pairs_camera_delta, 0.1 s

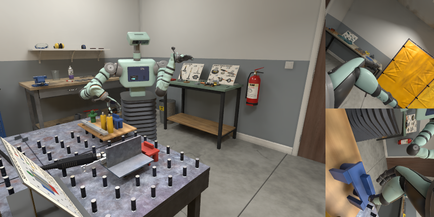R -328 23 1366, 34 91 -21, 70 -10 70, 37, tips 13 15 105, 18 64 106, 4 64 105. L 149 -343 1353, -22 35 -91, -97 -1 23, 81, tips 13 10 103, 18 -89 104, 3 -89 105. Base. Camera 1313, -1 -96 -28

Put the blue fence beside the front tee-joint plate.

R: position x=+2 y=+21 z=+5 rotation rx=-0.1 ry=+0.0 rz=+0.1 grip=-4 thumb thumb_x=+0 thumb_y=+5 thumb_z=-1 index index_x=+0 index_y=-4 index_z=-1 middle middle_x=+0 middle_y=-2 middle_z=+0 | L: position x=+0 y=+0 z=+0 thumb thumb_x=+0 thumb_y=+0 thumb_z=+0 | base forward=+0 left=+0 turn_left=+0.0
